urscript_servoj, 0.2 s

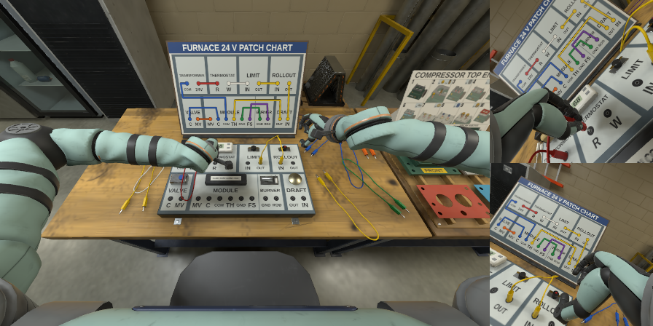R joints 61 76 -57 131 61 -67 110, 483 -170 207, 17 36 -92, 99 -6 16, 23, tips 14 14 91, 14 64 91, 5 37 62. L joints 76 50 -85 119 56 -94 125, 488 109 97, 14 4 -99, -99 0 -14, 1, tips 14 -33 104, 20 -42 105, 5 -51 105. Torso joints 272. Base. Head 0 49. Camera 120 -1 569, 58 0 -81, 0 -100 0
servoj([1.0690, 1.3248, -0.9905, 2.2783, 1.0563, -1.1775, 1.9116]) # right
rq_move(181) # right
set_thumb([0.014, 0.014, 0.091]) # right
set_index([0.014, 0.064, 0.091]) # right
set_middle([0.005, 0.037, 0.062]) # right
servoj([1.3225, 0.8797, -1.4794, 2.0738, 0.9786, -1.6460, 2.1740]) # left
rq_move(252) # left
set_thumb([0.014, -0.033, 0.104]) # left
set_index([0.020, -0.042, 0.105]) # left
set_middle([0.005, -0.051, 0.105]) # left
set_torso([0.272])
set_base([0.000, 0.000, 0.0000])
set_head([-0.0003, 0.8513])

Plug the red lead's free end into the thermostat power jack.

servoj([1.0705, 1.3265, -0.9893, 2.2808, 1.0584, -1.1786, 1.9126]) # right
set_thumb([0.013, 0.014, 0.091]) # right
set_middle([0.005, 0.036, 0.062]) # right
servoj([1.3276, 0.8818, -1.5043, 2.0507, 0.9517, -1.6032, 2.1632]) # left
rq_move(255) # left
set_thumb([0.012, -0.041, 0.101]) # left
set_index([0.020, -0.041, 0.104]) # left
set_middle([0.005, -0.043, 0.102]) # left
set_base([0.000, 0.000, -0.0001])
set_head([0.0012, 0.8494])
